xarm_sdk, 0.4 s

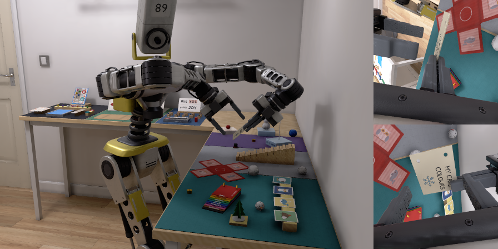R 383 70 203, 57 35 -75, 64 39 66, 82. L 439 81 197, -61 -38 -69, 59 37 -72, 1. Base. Camera 1053 -1014 512, -62 75 -24, 77 63 0
right.set_servo_cartesian([383.4, 70.1, 203.2, 138.4, 0.0, 121.4])
right.set_gripper_position(634)
left.set_servo_cartesian([439.4, 80.6, 197.3, -133.8, -0.1, 121.8])
left.set_gripper_position(8)
base.move(0.0, 0.0, 0.0)

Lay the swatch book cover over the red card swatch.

right.set_servo_cartesian([381.8, 79.7, 199.3, 136.6, 0.1, 122.8])
left.set_servo_cartesian([439.6, 80.3, 197.4, -133.7, -0.1, 122.2])
left.set_gripper_position(0)
base.move(-0.2, 0.0, 0.0)
